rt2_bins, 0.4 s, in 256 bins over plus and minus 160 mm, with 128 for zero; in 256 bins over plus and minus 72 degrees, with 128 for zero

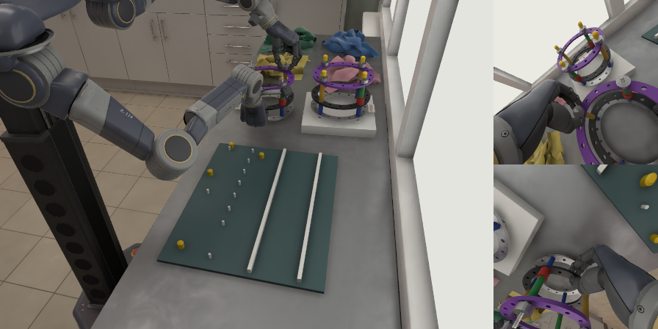R 495 211 52, 12 94 -31, -3 -31 -95, 0, tips 15 39 123, 23 54 125, 6 53 126, -10 43 56, -22 42 51. L 565 347 139, 0 1 -100, -99 12 0, 19, tips 16 -28 125, 24 -62 125, 6 -63 126, -10 -42 58, -22 -41 53. Base. Camera 548 -823 641, -9 78 -62, 100 8 -4

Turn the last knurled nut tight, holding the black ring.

0 128 128 128 128 128 128 255 128 128 128 128 128 128 128 128 128 128 128 128 128 128 128 128 128 128 129 128 70 244 128 128 128 128 128 128 128 128 128 128 128 128 128 128 128 128 128 128
